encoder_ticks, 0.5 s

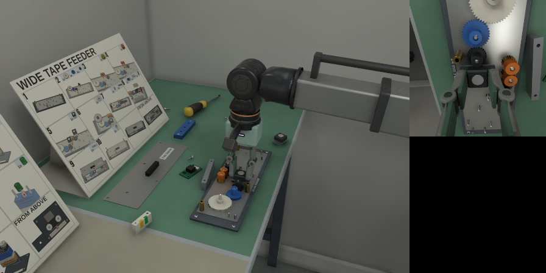R joints 4 92 118 127 0 -92 -93, 756 -43 47, 1 0 -100, 100 -1 1, 27. Torso joints 580. Base. Camera 578 673 561, 30 -81 -50, -94 -35 0
2089,3094,118,127,2051,1007,991,27,580,0,0,2048

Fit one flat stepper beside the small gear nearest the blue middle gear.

2089,3089,118,127,2051,1012,991,42,580,0,0,2048
